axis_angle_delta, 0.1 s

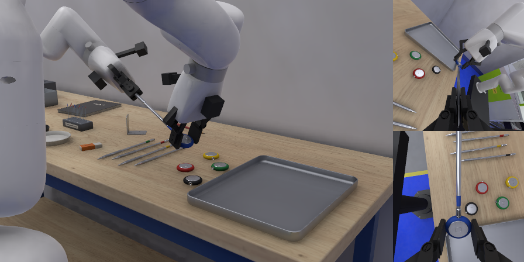R 513 -18 133, -1 41 -91, 100 4 1, 44. L 506 187 200, 3 -92 -40, -65 -32 69, 7. Camera -8 -685 388, 61 74 -28, 77 -64 0

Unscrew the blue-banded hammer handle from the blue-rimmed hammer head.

right position: 0.0 0.0 0.0; rotation: 0.46 0.36 -0.81 0.4; gripper: 3.4
left position: 0.0 0.0 0.0; rotation: -0.04 0.91 0.40 31.0; gripper: 0.0
